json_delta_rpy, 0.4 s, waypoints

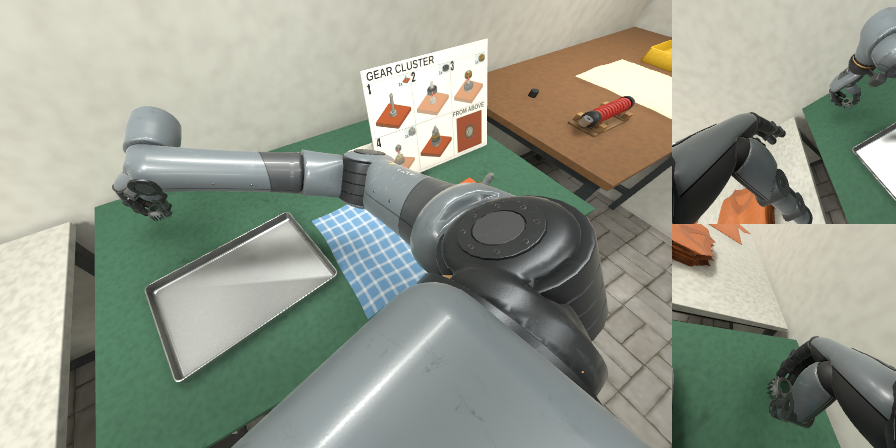R 651 12 924, 1 0 -100, 79 61 1, 30, tips 16 22 123, 26 69 125, 6 69 125, -14 63 121. L 460 232 1135, 0 0 -100, -100 0 0, 96, tips 17 13 122, 29 -106 123, 6 -107 125, -18 -107 121. Base. Camera 107 -48 1377, 46 -39 -80, -65 -76 0

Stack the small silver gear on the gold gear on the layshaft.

{"right": {"position": {"x": 0.0, "y": -15.1, "z": 9.4}, "rotation": {"roll": -0.1, "pitch": 0.2, "yaw": 0.0}, "grip": 0.16, "thumb": {"thumb_x": 2.3, "thumb_y": 15.3, "thumb_z": -3.1}, "index": {"index_x": -0.9, "index_y": -10.2, "index_z": -2.3}, "middle": {"middle_x": 0.0, "middle_y": -5.2, "middle_z": -1.5}, "ring": {"ring_x": -0.2, "ring_y": -0.1, "ring_z": 0.0}}, "left": {"position": {"x": -0.1, "y": 0.7, "z": -0.1}}}
